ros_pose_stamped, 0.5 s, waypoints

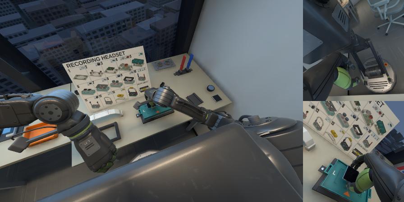R 392 -127 87, 1 -1 -100, 100 3 0, 46, tips 15 15 124, 23 76 126, 6 76 125, -10 41 57, -22 41 52. L 168 112 212, 0 0 -100, 95 33 0, 14, tips 15 -26 124, 15 -67 125, 6 -44 74, -10 -40 66, -22 -39 59. Base. Head -20 58. Camera 87 -23 623, 50 -18 -85, -34 -94 0
right_pose: {position: {x: 0.3920, y: -0.1266, z: 0.0874}, orientation: {x: 0.695, y: 0.719, z: -0.001, w: 0.005}}
right_gripper: {position: 0.0463}
right_thumb: {thumb_x: 0.0152, thumb_y: 0.0149, thumb_z: 0.1241}
right_index: {index_x: 0.0235, index_y: 0.0761, index_z: 0.1259}
right_middle: {middle_x: 0.0063, middle_y: 0.0762, middle_z: 0.1250}
right_ring: {ring_x: -0.0104, ring_y: 0.0413, ring_z: 0.0575}
right_little: {little_x: -0.0219, little_y: 0.0411, little_z: 0.0522}
left_pose: {position: {x: 0.1683, y: 0.1116, z: 0.2122}, orientation: {x: 0.580, y: 0.814, z: -0.002, w: 0.001}}
left_gripper: {position: 0.0143}
left_thumb: {thumb_x: 0.0148, thumb_y: -0.0262, thumb_z: 0.1241}
left_index: {index_x: 0.0153, index_y: -0.0673, index_z: 0.1253}
left_middle: {middle_x: 0.0061, middle_y: -0.0435, middle_z: 0.0742}
left_ring: {ring_x: -0.0103, ring_y: -0.0402, ring_z: 0.0657}
left_little: {little_x: -0.0217, little_y: -0.0387, little_z: 0.0593}
base: {forward: 0.0000, left: 0.0000, turn_left: 0.000}
head: {pan: -0.347, tilt: 1.010}

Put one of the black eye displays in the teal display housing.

right_pose: {position: {x: 0.3836, y: -0.1203, z: 0.0743}, orientation: {x: 0.694, y: 0.720, z: -0.003, w: 0.004}}
right_gripper: {position: 0.0314}
right_thumb: {thumb_x: 0.0150, thumb_y: 0.0220, thumb_z: 0.1236}
right_index: {index_x: 0.0234, index_y: 0.0728, index_z: 0.1254}
right_middle: {middle_x: 0.0063, middle_y: 0.0733, middle_z: 0.1244}
right_ring: {ring_x: -0.0106, ring_y: 0.0415, ring_z: 0.0573}
right_little: {little_x: -0.0212, little_y: 0.0403, little_z: 0.0529}
left_pose: {position: {x: 0.1684, y: 0.1115, z: 0.2122}, orientation: {x: 0.580, y: 0.814, z: -0.002, w: 0.001}}
left_gripper: {position: 0.0144}
left_thumb: {thumb_x: 0.0150, thumb_y: -0.0256, thumb_z: 0.1242}
left_index: {index_x: 0.0151, index_y: -0.0670, index_z: 0.1252}
left_middle: {middle_x: 0.0060, middle_y: -0.0437, middle_z: 0.0745}
left_little: {little_x: -0.0214, little_y: -0.0387, little_z: 0.0595}
base: {forward: 0.0001, left: -0.0002, turn_left: 0.000}
